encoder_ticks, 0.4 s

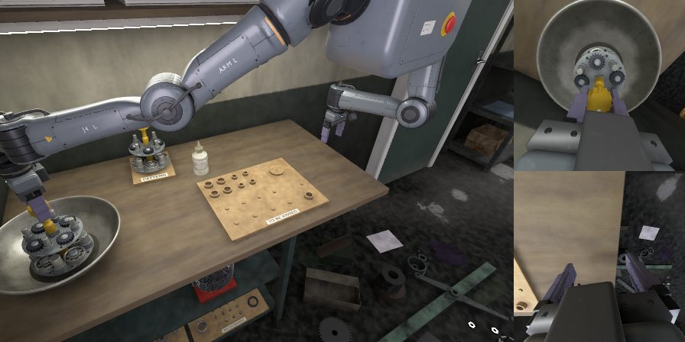R joints -19 -2 -5 107 70 -86 -65, 272 -284 914, 0 0 -100, 0 -100 0, 94. L joints 27 43 49 35 -28 -83 -112, 355 781 1016, 0 0 -100, -98 -21 0, 40. Torso joints 653. Base. Camera -345 695 1519, 60 -53 -60, -63 -77 4
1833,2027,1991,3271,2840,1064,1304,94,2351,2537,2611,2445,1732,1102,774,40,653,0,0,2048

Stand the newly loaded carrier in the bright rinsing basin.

1835,2021,1992,3267,2838,1068,1303,94,2371,2553,2586,2401,1752,1127,760,30,653,0,0,2048
